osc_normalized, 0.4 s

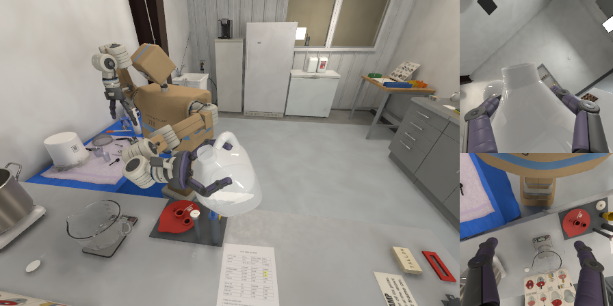R 285 -2 455, 0 0 -100, 0 100 0, 126, tips 0 -74 146, 0 74 147. L 475 644 549, -25 94 24, 73 35 -59, 61, tips 0 31 146, 0 -46 143. Base. Camera 759 813 807, -72 -41 -56, -48 88 -1

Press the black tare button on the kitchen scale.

[0.002, 0.002, 0.001, 0.000, 0.000, 0.000, -1.00, 0.000, 0.000, 0.000, 0.000, 0.000, 0.000, 0.004, 0.002, -0.001, 0.000, 0.000, 0.000, -0.02, 0.000, 0.000, 0.000, 0.000, 0.000, 0.000, 0.118, -0.079, 0.140]
